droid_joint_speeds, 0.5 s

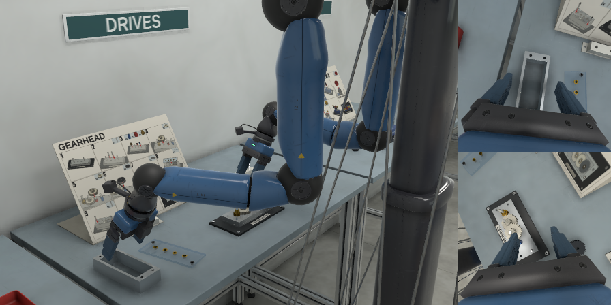R joints -4 -5 104 26 -87 115, 437 -91 99, 15 45 -88, 95 -33 -1, 64. L joints 36 -10 106 16 -71 146, 424 397 85, 49 4 -87, 7 -100 0, 88. Torso joints 805. Base. Camera -438 994 677, 62 -71 -33, -76 -65 -1

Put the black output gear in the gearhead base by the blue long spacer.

[0.26, 0.21, -0.34, -0.13, 0.34, 0.42, 0.31, 0.00, 0.00, 0.00, 0.00, 0.00, 0.00, 0.07, 0.000, 0.000, 0.000, 0.000]
